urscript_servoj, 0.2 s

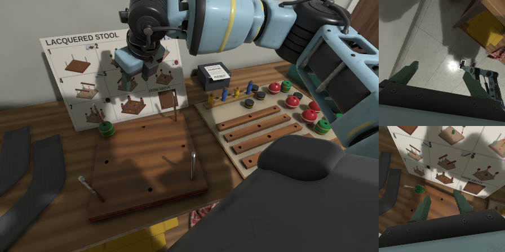R joints 131 44 -90 100 -103 75 47, 621 -201 192, 48 10 -87, 20 -98 0, 56. L joints -16 72 70 118 89 -115 12, 303 548 156, 0 0 -100, 0 -100 0, 110. Torso joints 362. Base. Head -39 47. Camera 192 -50 462, 53 -43 -73, -63 -78 0
servoj([2.2835, 0.7645, -1.5787, 1.7495, -1.7892, 1.3069, 0.8228]) # right
rq_move(125) # right
servoj([-0.2879, 1.2609, 1.2286, 2.0585, 1.5590, -2.0080, 0.2156]) # left
rq_move(0) # left
set_torso([0.362])
set_base([0.000, 0.000, 0.0000])
set_head([-0.6793, 0.8187])

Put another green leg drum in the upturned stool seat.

servoj([2.2725, 0.8869, -1.5952, 1.8345, -1.8365, 1.3324, 0.9229]) # right
servoj([-0.2945, 1.2575, 1.2171, 2.0601, 1.5508, -1.9975, 0.2137]) # left
set_torso([0.366])
set_base([0.000, 0.000, -0.0001])
set_head([-0.6781, 0.8187])
